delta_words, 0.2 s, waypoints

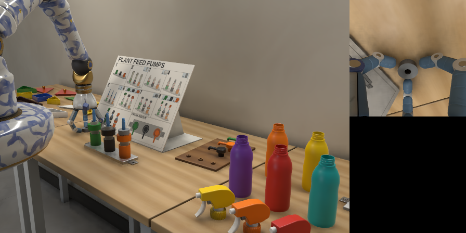R -338 433 1370, -1 100 1, -97 -1 25, 45, tips 0 -30 133, 26 15 133, -26 15 133. Base. Camera 435, 0 27 96, 100 1 0

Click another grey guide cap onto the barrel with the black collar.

R right 0 tipaway 0 close 13t500507500i496498500m507496500 B500500500
